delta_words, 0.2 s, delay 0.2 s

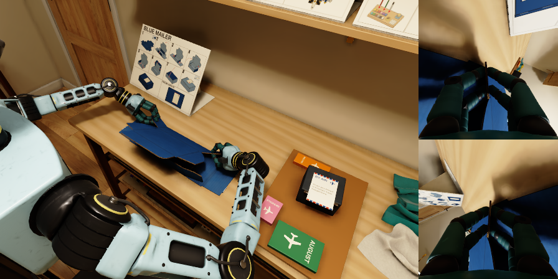R 43 703 608, -45 55 70, 2 80 -60, 0, tips 19 -4 130, 19 9 131, -19 6 130, -19 -6 130. L -219 703 800, 81 55 -21, 58 -80 16, 0, tips 18 3 130, 19 -9 131, -19 -6 130, -19 6 130. Base. Camera 743, 1 72 69, 100 -2 0

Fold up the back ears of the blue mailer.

R right 4 down 2 away 1 tipnear 9 cw 5 tipleft 11 open 1t500524484i500460467m500465472r500535474 L right 3 down 2 away 2 tipnear 14 ccw 5 tipleft 5 open 1t500477485i501539468m501536472r500466476 B500500500
